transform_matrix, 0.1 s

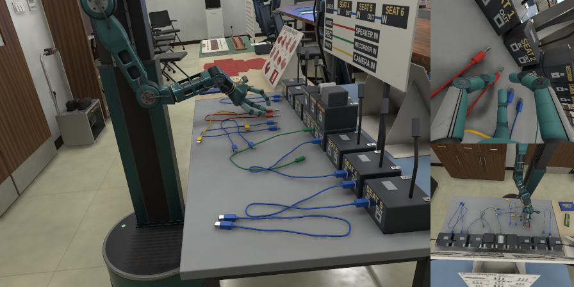R -30 532 44, 12 83 -55, 89 15 42, 30, tips 0 -23 153, 20 12 153, -21 12 152. Base. Camera 1254 387 508, -90 -5 -43, -1 99 -10
matrix: -0.430 0.894 0.122 -0.030 0.539 0.147 0.829 0.532 0.724 0.423 -0.546 0.044; gripper: 0.030; thumb: 0.000 -0.023 0.153; index: 0.020 0.012 0.153; middle: -0.021 0.012 0.152
base: 0.000 0.000 0.000

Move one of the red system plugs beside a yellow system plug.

matrix: -0.428 0.895 0.126 -0.028 0.541 0.142 0.829 0.544 0.724 0.423 -0.545 0.032; thumb: 0.000 -0.024 0.153; index: 0.019 0.011 0.152; middle: -0.021 0.012 0.153
